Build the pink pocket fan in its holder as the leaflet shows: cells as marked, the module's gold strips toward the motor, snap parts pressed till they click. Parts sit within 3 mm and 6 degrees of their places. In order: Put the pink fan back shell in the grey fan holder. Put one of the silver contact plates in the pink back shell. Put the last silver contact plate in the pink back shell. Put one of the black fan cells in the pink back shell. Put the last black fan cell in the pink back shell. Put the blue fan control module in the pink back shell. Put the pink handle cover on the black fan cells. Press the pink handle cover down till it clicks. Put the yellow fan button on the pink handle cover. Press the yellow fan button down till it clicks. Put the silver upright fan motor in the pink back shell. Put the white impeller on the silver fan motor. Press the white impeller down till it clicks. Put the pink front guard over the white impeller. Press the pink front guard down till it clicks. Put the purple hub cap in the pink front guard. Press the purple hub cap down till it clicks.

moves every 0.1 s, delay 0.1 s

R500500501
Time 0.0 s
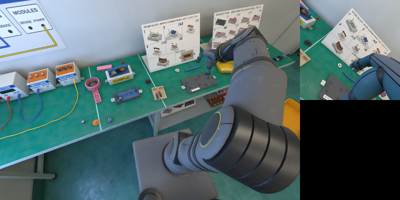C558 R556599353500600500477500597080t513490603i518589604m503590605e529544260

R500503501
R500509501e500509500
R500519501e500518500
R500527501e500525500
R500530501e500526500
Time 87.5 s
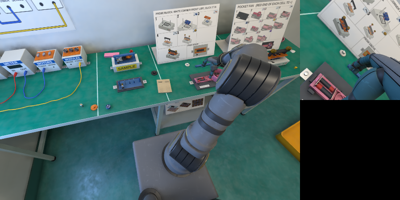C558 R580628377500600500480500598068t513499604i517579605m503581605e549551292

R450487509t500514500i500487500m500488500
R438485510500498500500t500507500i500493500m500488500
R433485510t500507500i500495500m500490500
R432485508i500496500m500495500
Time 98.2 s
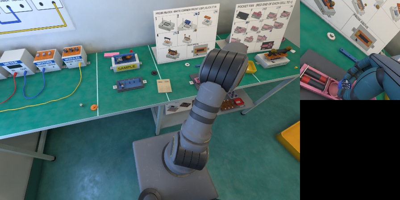C558 R590637381500600496505504600019t512522604i517554605m504554605e544555304

hold
hold
hold
hold
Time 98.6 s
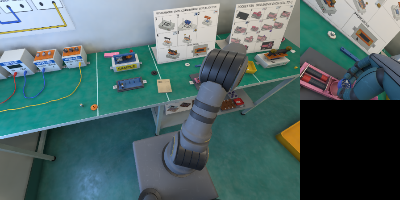C558 R590638381500600497506503600018t514523604i518554605m504554605e544556304

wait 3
R499505499499499499500t500508499
R499510499499499498500
R499513499
R500512500500499498500
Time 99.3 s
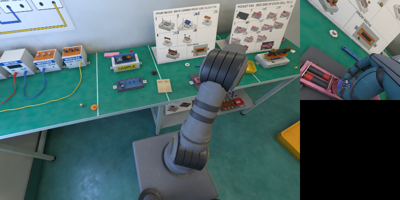C558 R590640381501600496505504600019t513522605i518554605m504554605e544556305

R500510500
R500508501
hold
hold
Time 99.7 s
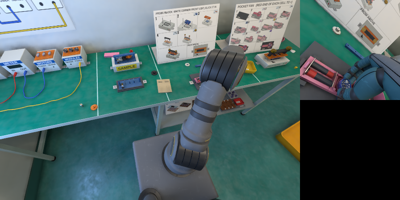C558 R590643381503600496504504600019t513522605i518554605m504554605e545557306

R500500500
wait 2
Rt500504499i500498500m500498500
Rt500499500i500499500m500499500
Ri500501500m500501500
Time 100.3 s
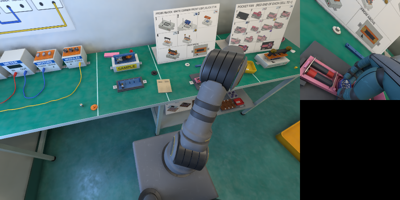C558 R590643381503600496504504600019t513522605i518554605m504554606e545557306

Rt500499500i500502500m500502500
Rt500498500i500503500m500503500
Rt500497500i500504500m500504500
Rt500494500i500509500m500507500
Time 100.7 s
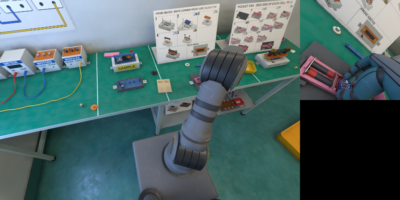C558 R590643381503600496504504600023t513520605i518555605m503556606e545557306

Rt500496500
Ri500504500m500506500
Rm500505500
hold
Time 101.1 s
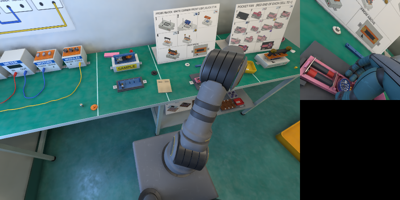C558 R590643381503600496504504600034t513516605i518563605m503562605e545557306

Rm500501500
R500498500m500499500
R500496500m500498500
R500490500
R500481500
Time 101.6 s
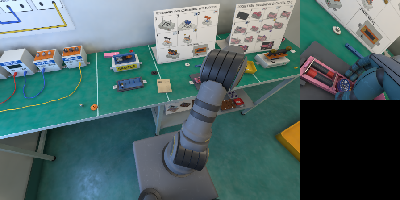C558 R590643381503600496504504600035t513515605i518562605m503564605e545557306

R502473500501500501500
R504467500502500502500
R507468500503500502500
R507475500503500502500
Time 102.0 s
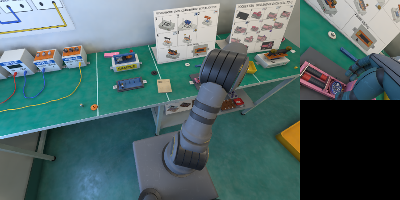C558 R590635381502600497504503600034t513515605i518562605m503563605e544555303

R505485500
R503493500
hold
hold
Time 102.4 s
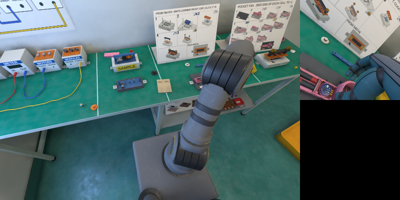C558 R592628381500600500504500600034t513515605i518562605m503563605e544553301

hold
Rt500495499i500506500m500506500
hold
Rt500495500
hold
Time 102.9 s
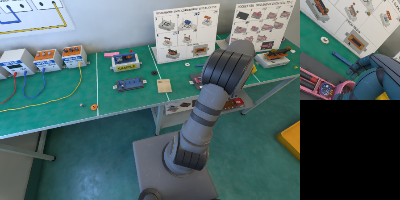C558 R592628380500600500504500600043t513512604i518567605m503568605e544553301

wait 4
B503502500
B511510500
B523520500
B535529500
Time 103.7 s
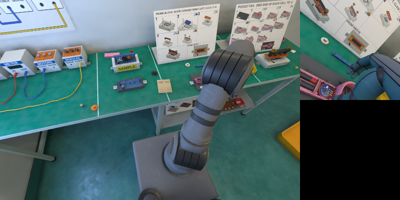C558 R591628381500600500504500600046t513510605i518568605m503569605e542554302

B542535500
B545539500
R499499500 B544538500
B539533499
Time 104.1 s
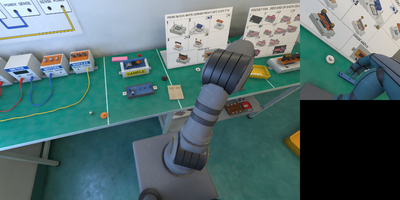C557 R588628387500600500503500600046t513510605i518568605m503569605e541553307

B530525499
B518515500
hold
hold
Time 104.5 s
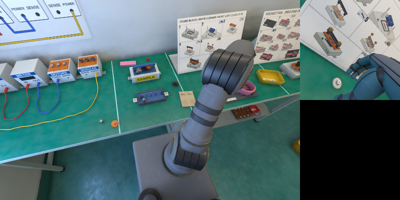C557 R594625385500600500503500600046t513510605i518568605m503569605e547550305

hold
hold
hold
R494498502
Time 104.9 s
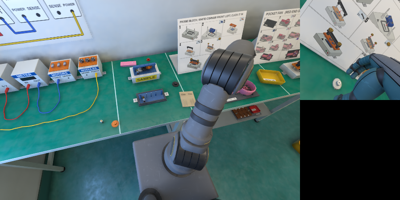C557 R594625385500600500503500600046t513510605i518568605m503569605e547550305

R485495504
R470491509500499501500
R457487512500498502500
R445484515500498503500
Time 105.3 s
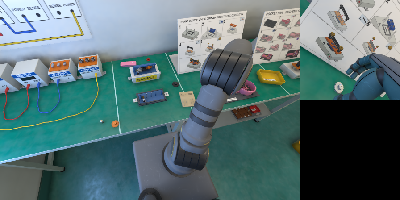C557 R590624386500600500503500600046t513510605i518568605m503569605e545549304

R439483516500498503500
R436484516500498503500
R435486515500498504500
R435488513500498504500
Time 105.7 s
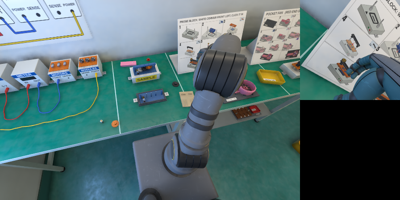C557 R570618391497600500501500600046t513510605i518568605m503569605e539546300

R434490512500498504500
R433492510500498504500
R433494509500498503500
R433497508500498503500
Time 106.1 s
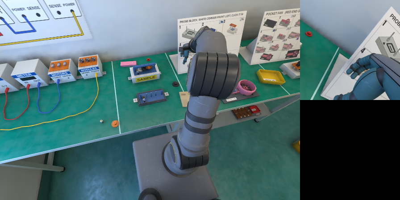C557 R547615395492600500498500600046t513510605i518568605m503569605e534545297

R433499507500497503500
R434502509500497504500
R434504512500498504500
R435507516500498504500
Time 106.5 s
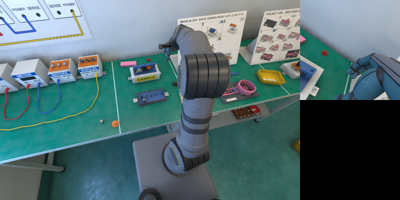C557 R523614398489599499495500600046t513510605i518568605m503569605e529546297

R436509519500498503500
R437511522500498503500
R438512524500498503500
R439514527500498504500
